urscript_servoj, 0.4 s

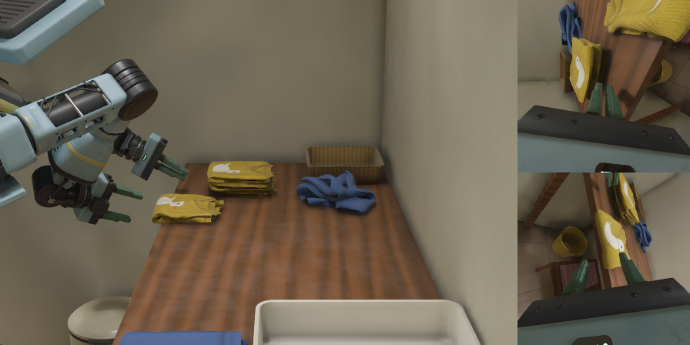R joints 139 -11 -132 127 -147 98 76, 443 8 40, 90 7 -42, 42 -25 87, 55. L joints 96 49 -79 108 30 -37 -40, 639 149 50, 75 -44 -50, -44 24 -87, 7. Torso joints 328. Base. Camera -116 -1616 649, 46 83 -30, 87 -49 -2
servoj([2.4235, -0.1932, -2.3075, 2.2147, -2.5615, 1.7095, 1.3235]) # right
rq_move(128) # right
servoj([1.6789, 0.8542, -1.3713, 1.8837, 0.5288, -0.6544, -0.7051]) # left
rq_move(238) # left
set_torso([0.328])
set_base([0.000, 0.000, 0.0000])

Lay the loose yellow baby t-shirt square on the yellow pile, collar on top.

servoj([2.4148, -0.1874, -2.3266, 2.1966, -2.5802, 1.6912, 1.3212]) # right
rq_move(121) # right
servoj([1.5822, 0.9138, -1.3235, 2.1103, 0.3852, -0.7850, -0.5843]) # left
rq_move(183) # left
